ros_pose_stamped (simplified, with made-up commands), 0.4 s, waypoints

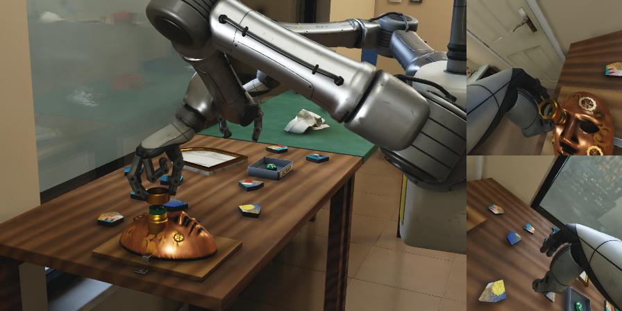R 564 -327 988, 0 0 -100, 100 -9 0, 57, tips 13 14 134, 26 87 135, 7 88 135, -11 43 71. L 613 32 950, 0 0 -100, -77 -64 0, 40, tips 14 -22 134, 26 -78 135, 7 -78 135, -11 -46 60. Base. Camera 46 1139 1389, 33 -90 -28, -94 -35 2
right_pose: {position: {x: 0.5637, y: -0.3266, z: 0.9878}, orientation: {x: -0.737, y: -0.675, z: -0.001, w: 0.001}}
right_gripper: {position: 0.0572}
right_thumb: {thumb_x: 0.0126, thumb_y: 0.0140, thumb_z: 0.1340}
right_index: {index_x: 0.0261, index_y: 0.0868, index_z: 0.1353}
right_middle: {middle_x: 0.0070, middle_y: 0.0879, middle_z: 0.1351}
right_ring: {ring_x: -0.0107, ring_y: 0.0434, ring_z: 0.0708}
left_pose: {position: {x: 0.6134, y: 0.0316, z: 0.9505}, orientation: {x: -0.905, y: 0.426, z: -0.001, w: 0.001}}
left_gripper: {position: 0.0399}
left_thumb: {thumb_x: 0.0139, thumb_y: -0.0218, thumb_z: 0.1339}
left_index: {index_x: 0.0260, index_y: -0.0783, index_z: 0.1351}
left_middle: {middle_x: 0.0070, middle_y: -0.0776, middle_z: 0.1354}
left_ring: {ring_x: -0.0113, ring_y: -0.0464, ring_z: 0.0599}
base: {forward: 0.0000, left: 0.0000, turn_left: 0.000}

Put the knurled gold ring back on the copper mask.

right_pose: {position: {x: 0.5638, y: -0.3266, z: 0.9877}, orientation: {x: -0.732, y: -0.681, z: 0.001, w: 0.000}}
right_gripper: {position: 0.0576}
right_thumb: {thumb_x: 0.0123, thumb_y: 0.0135, thumb_z: 0.1340}
right_index: {index_x: 0.0261, index_y: 0.0870, index_z: 0.1353}
right_middle: {middle_x: 0.0070, middle_y: 0.0879, middle_z: 0.1350}
right_ring: {ring_x: -0.0107, ring_y: 0.0449, ring_z: 0.0694}
left_pose: {position: {x: 0.6136, y: 0.0327, z: 0.9290}, orientation: {x: -0.905, y: 0.425, z: 0.002, w: 0.001}}
left_gripper: {position: 0.0250}
left_thumb: {thumb_x: 0.0199, thumb_y: -0.0609, thumb_z: 0.1209}
left_index: {index_x: 0.0230, index_y: -0.0582, index_z: 0.1302}
left_middle: {middle_x: 0.0068, middle_y: -0.0602, middle_z: 0.1292}
left_ring: {ring_x: -0.0112, ring_y: -0.0456, ring_z: 0.0606}
base: {forward: 0.0000, left: -0.0001, turn_left: 0.000}
